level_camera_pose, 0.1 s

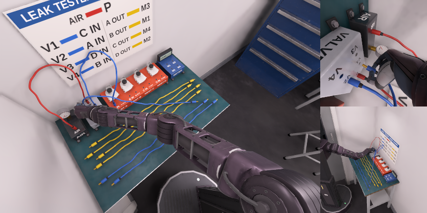R -338 641 316, -35 50 79, -91 0 -40, 1, tips 16 28 90, 16 46 92, 6 37 54, -8 34 49, -17 31 46. Base. Camera 1525, 3 89 45, 100 -4 0
R416660329465550579409500460001t500500500i500500500m500500500r500500500l500500500 B500500500

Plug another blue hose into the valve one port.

R415660329465547581409501460000t502523486i505479483r500500499l501500500
